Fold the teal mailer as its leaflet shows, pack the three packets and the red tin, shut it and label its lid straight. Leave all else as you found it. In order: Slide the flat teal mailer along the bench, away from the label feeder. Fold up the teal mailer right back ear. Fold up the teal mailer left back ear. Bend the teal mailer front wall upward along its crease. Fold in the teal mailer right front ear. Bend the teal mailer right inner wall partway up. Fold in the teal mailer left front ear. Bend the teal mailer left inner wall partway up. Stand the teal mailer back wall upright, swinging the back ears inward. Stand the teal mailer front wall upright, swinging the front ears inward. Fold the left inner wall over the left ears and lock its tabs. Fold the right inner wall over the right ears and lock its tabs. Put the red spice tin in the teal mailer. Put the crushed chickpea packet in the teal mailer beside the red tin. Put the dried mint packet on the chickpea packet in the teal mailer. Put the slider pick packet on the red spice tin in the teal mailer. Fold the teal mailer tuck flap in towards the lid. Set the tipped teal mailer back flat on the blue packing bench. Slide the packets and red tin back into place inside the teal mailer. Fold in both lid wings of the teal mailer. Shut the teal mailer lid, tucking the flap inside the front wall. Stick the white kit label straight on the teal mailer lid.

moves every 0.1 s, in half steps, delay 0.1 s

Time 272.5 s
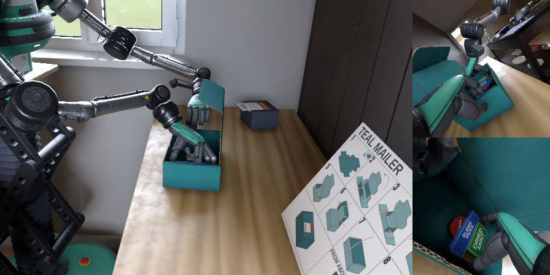C525 R498634483498594466600500492096t515488623i524606624m506606625r490541566l478539560e410578445 L497629529496590457506544590006t516465624i524444625m506443625r490457556l478458551e428572594

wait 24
R498502501
R495506503
R495510503
R498514501
R498516499t501499500
R498514499
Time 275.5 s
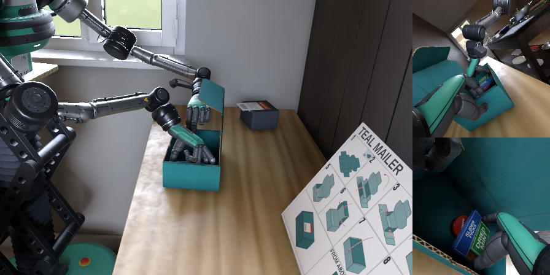C525 R498636483498594466600500492096t515489623i524606624m506606625r490541566l478539560e410578445 L497629529496590457506544590006t516465624i524444625m506443625r490457556l478458551e428572594

R498508499
hold
hold
R500500500t500498499 Lt501486496i497511496
hold
hold
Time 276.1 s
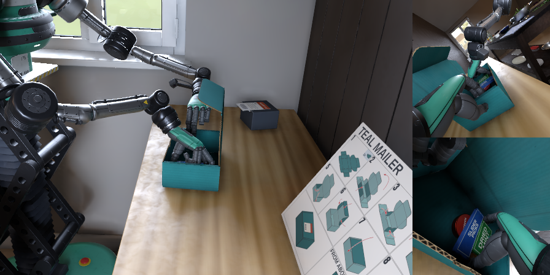C525 R497638483498594466600500492096t515488623i524606624m506606625r490541566l478539560e409579446 L497628529496590457506544590006t516465624i524444625m506443625r490457556l478458551e428572594

hold
Rt500508502i500494501m500497500
Rt500511502i500492501m500495500
Ri500492501
Rt500502501i500499501m500495500
Ri500499501m500495500
